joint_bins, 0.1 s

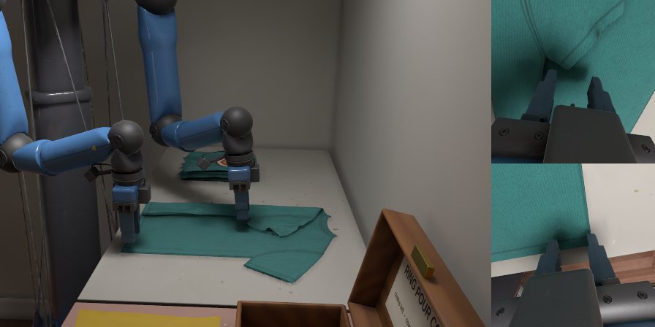R joints -33 2 108 0 -110 -17, 380 -20 40, 0 0 -100, 77 -63 0, 37. L joints 3 1 112 -4 -109 46, 441 250 52, 5 7 -100, 78 -63 0, 43. Torso joints 687. Base. Camera 1401 -462 580, -76 57 -32, 59 81 2

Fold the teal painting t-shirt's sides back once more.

128 128 128 128 128 128 100 126 139 114 128 131 131 117 128 128 128 128
